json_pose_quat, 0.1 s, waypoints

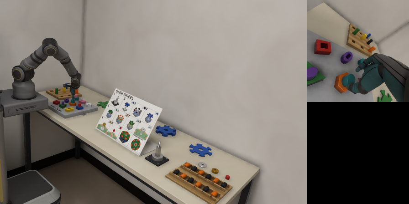R 413 -20 886, 0 -1 -100, 50 86 -1, 22, tips 12 15 104, 12 63 105, 6 37 56. Base. Camera -680 -1651 1597, 74 58 -33, 65 -75 13
{"arm": {"position": [0.413, -0.020, 0.886], "rotation": [0.001, 0.260, 0.966, -0.003], "gripper": 0.022, "thumb": [0.012, 0.015, 0.104], "index": [0.012, 0.063, 0.105], "middle": [0.006, 0.037, 0.056]}, "base": [0.000, 0.000, 0.000]}

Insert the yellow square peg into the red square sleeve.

{"arm": {"position": [0.426, 0.017, 0.906], "rotation": [0.000, 0.258, 0.966, 0.001], "gripper": 0.026, "thumb": [0.012, 0.012, 0.104], "index": [0.012, 0.066, 0.105], "middle": [0.005, 0.037, 0.061]}, "base": [0.000, 0.001, 0.000]}
